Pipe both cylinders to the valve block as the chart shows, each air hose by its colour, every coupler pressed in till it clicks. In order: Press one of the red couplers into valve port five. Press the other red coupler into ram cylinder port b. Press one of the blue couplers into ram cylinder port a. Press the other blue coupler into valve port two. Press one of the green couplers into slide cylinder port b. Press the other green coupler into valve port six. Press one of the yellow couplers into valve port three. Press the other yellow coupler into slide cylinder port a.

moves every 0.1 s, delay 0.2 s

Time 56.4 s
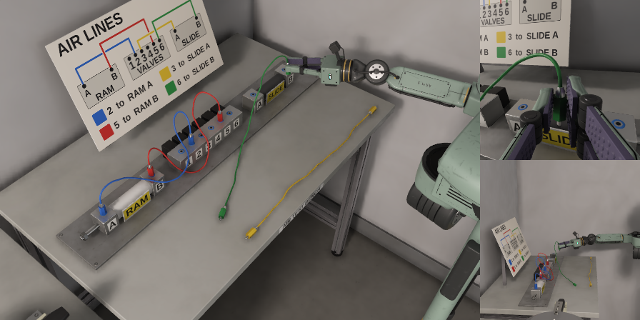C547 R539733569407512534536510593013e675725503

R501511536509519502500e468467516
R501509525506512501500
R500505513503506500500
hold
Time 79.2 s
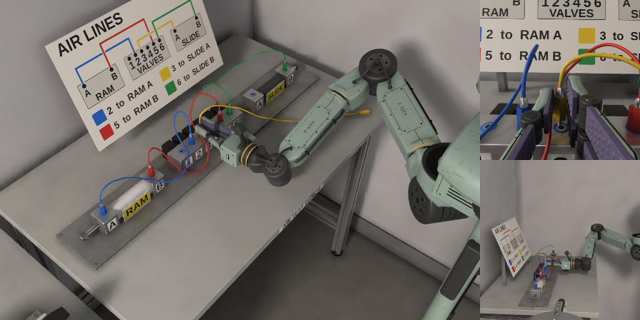C547 R476742510422500563563500578013e589705522

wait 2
R500502500
R501504500
R501507500
R500510500
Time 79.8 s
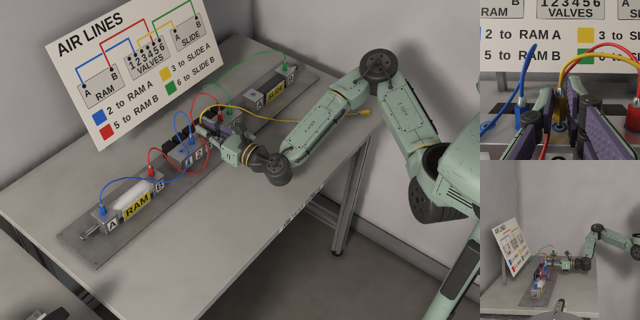C547 R476742511422500563563500578013e590705522

R500512500500500499500
R500514500
hold
hold
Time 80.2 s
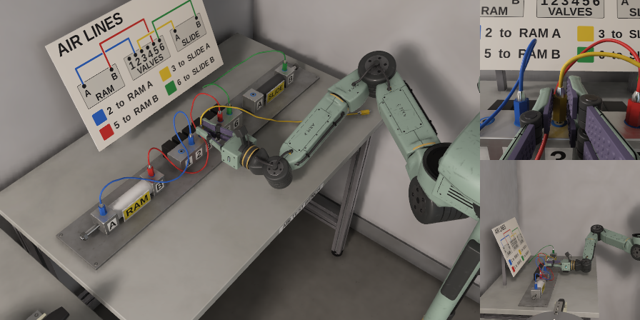C547 R477744511422498563563500578013e589707523

R500502501
R500497501
R500496500
hold
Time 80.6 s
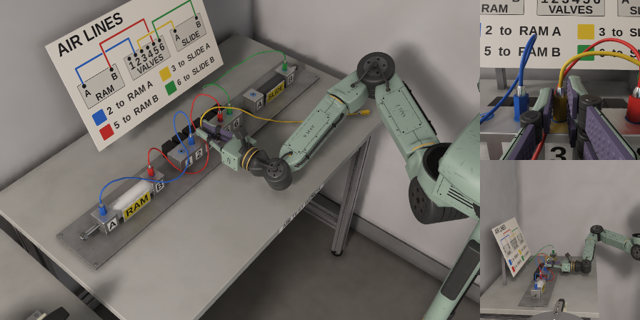C547 R477745511422498563563499578013e589708523

hold
R500499500500500500500
hold
hold
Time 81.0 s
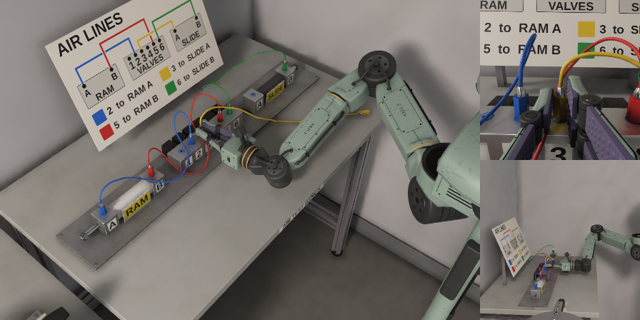C547 R477745511422501563563499578013e589707523

hold
R500500500
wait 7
R500500500500500500515
hold
hold
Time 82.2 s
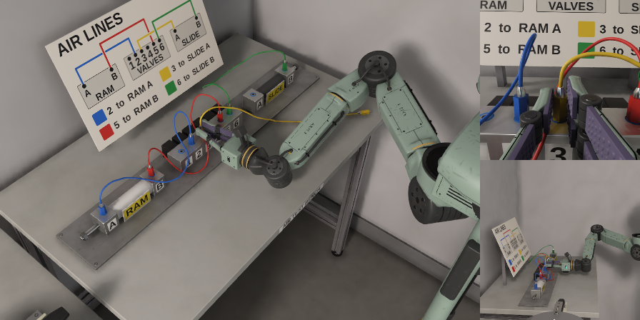C547 R477745511422501563563499578013e589707523

hold
hold
hold
R501500499
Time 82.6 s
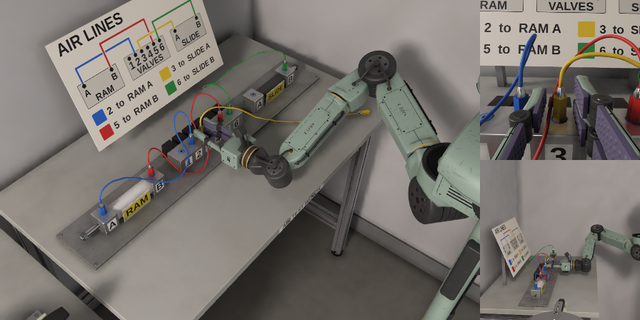C547 R476745511422501563563499578028e589707523

R508496494
R516491489501499501500
R522485492502492502500
R525482497503484504500e556490507
R529481503502479504500e580496507
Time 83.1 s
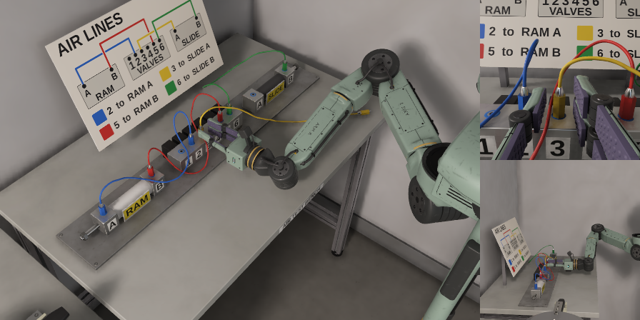C547 R481743508421500561561499579028e591705523

R532482504501477502500e588497499
R533484505500478500500e587492490
R533487506498479498500e581495483
R531491507497481496500e572501480
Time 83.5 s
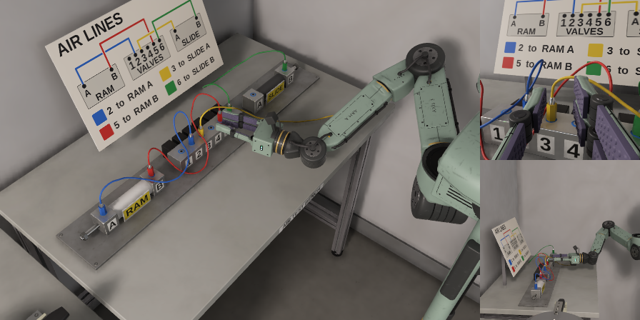C547 R493735509407495536536499593028e619702524

R530493509496484494500e565510479
R530495510496485492500e557516478
R530496510496486491500
R530498511497488490500
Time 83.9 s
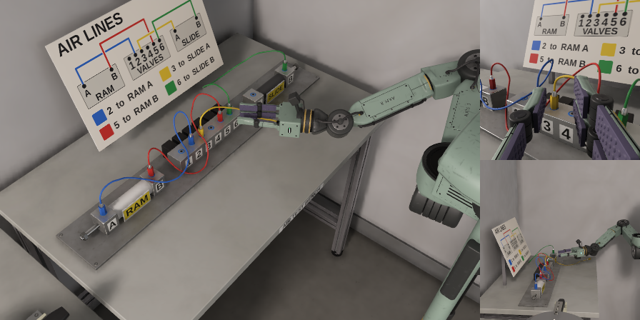C547 R506731511401503512513502599028e649701516

R530500511497488488500
R532501513497488486500
R535502516497488484500
R539505517498488481500
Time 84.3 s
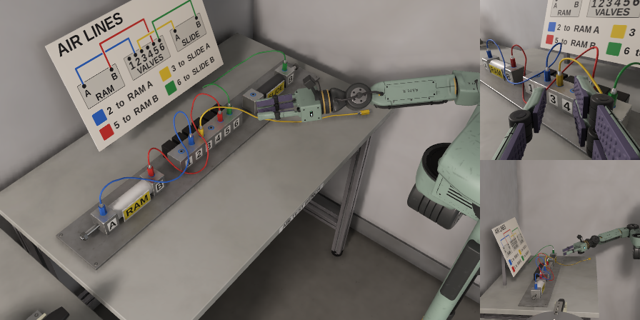C547 R518731516402519494496506600028e667710508

R541507518499488479500
R545509521501488476500
R548510523502489474500
R549512524504490472500
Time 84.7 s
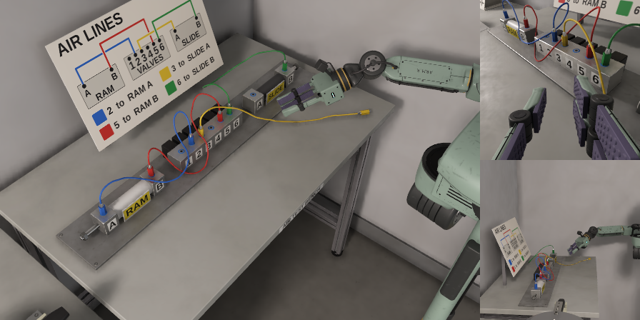C547 R535733523413544478482512598028e673710503

R549514524506490472500e486470500
R549516525508492472500e487483504
R549518526509493472500e490492505
R550519527511495472500e492498506
